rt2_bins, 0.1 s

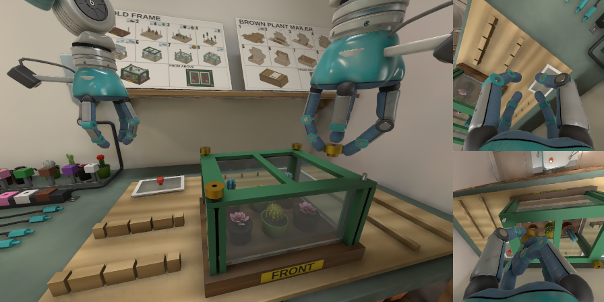R 336 -221 1055, 10 -9 -99, 81 59 3, 18, tips 0 -15 123, -17 0 79, 0 17 125, 10 0 104. L 516 136 1042, 0 0 -100, 20 98 0, 35, tips 0 24 123, 24 0 123, 0 -25 123, -24 0 123. Base. Camera 168 -21 1109, 93 -22 -29, -23 -97 0

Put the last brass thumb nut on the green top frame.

0 125 117 123 127 128 135 248 128 128 128 128 128 128 128 128 128 128 128 128 128 128 128 128 128 128 183 128 128 128 128 128 128 128 128 128 128 128 128 128 128 128
